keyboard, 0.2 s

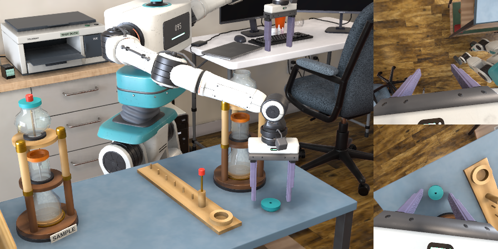R 215 740 1253, 0 100 0, -100 0 8, 83. L 352 521 2034, 0 100 1, -85 0 -53, 100. Base. Camera 779, -1 39 92, 100 2 0

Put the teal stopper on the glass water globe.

R> f13
